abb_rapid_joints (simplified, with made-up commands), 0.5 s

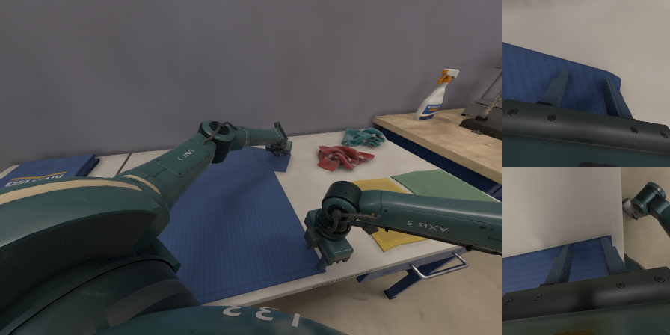R joints 97 5 -111 98 -85 69 131, 371 45 835, -1 0 -100, -65 -76 0, 44. L joints 85 26 -115 38 -107 36 53, 753 372 841, 65 25 -72, 36 -93 -1, 53. Torso joints 344. Base. Head 37 37. Camera 98 52 1285, 63 48 -60, 60 -80 0
T_ROB_R: MoveAbsJ [96.7,4.9,-110.7,98.1,-85.2,69.0,131.5], v10, fine, tool0;
T_ROB_R: g_MoveTo 44.4;
T_ROB_L: MoveAbsJ [85.0,25.9,-114.6,37.6,-107.2,36.5,53.3], v10, fine, tool0;
T_ROB_L: g_MoveTo 52.6;
Set_torso [343.6];
Set_base [0.0,0.0,0.0];
Set_head [37.2,37.2];

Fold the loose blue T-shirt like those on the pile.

T_ROB_R: MoveAbsJ [96.5,4.9,-110.8,97.9,-85.2,69.0,131.3], v10, fine, tool0;
T_ROB_L: MoveAbsJ [84.0,25.1,-114.3,35.9,-106.7,35.9,52.4], v20, fine, tool0;
Set_base [-0.2,0.1,0.0];
